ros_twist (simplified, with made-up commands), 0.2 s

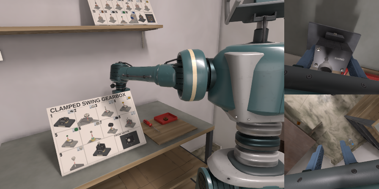R 392 -228 179, -1 0 -100, -1 100 0, 41. L 507 550 116, 0 1 -100, 61 -79 0, 67. Base. Camera -549 346 530, 95 6 -30, 5 -100 -6

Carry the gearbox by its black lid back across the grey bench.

right_twist: {linear: {x: 0.000, y: 0.000, z: 0.000}, angular: {x: 0.00, y: 0.00, z: 0.00}}
right_gripper: {position: 0.041}
left_twist: {linear: {x: -0.093, y: 0.128, z: 0.002}, angular: {x: -0.02, y: 0.00, z: 0.45}}
left_gripper: {position: 0.058}
cmd_vel: {linear: {x: 0.000, y: 0.000}, angular: {z: 0.00}}
